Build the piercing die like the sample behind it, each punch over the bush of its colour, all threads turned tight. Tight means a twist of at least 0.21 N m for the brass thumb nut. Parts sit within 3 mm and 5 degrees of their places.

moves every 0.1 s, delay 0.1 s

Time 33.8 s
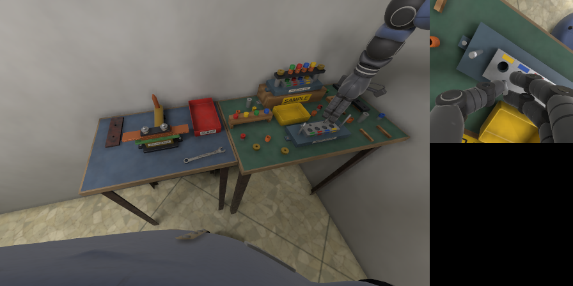C553 R619616371498600495423496437002t500493675i515521678m485514674e669500283

R498501498500518500500
R498502498500518500500
R499503498500517500500e505508497
R499503498500510500500
R499502499500503500500
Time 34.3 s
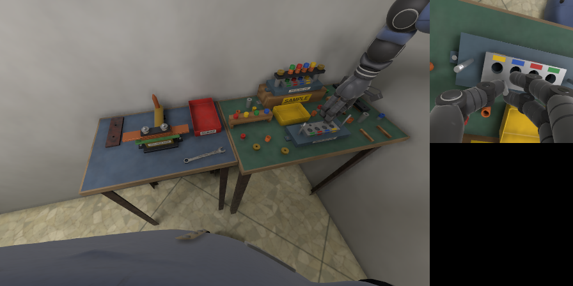C553 R618618371496600496406495466002t500494674i515521678m485514674e671504281

hold
hold
R499498499
R499494498
R499491499
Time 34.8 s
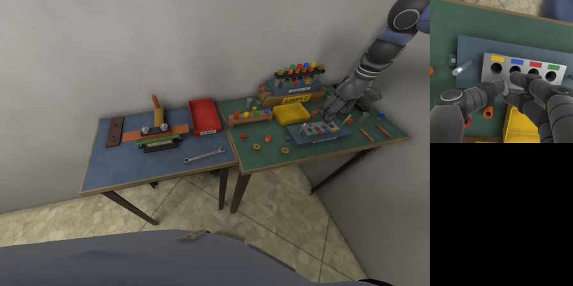C553 R618618371496600496405495469002t500494674i515521678m485514674e672504281

R499489499
R498492499
hold
hold
R499498500
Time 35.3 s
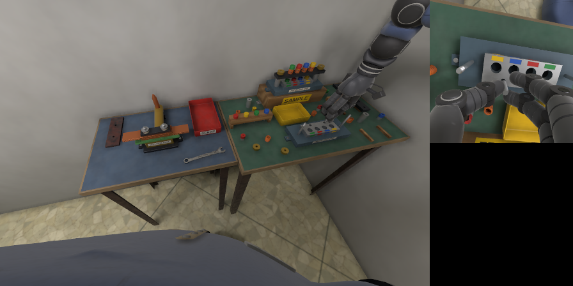C553 R618615370496600496405495469002t500494675i515521678m485514674e671503280

hold
R498498499500502500500
R498499499500504500500
R499499499500507500500
R499498499500511500500e502502498
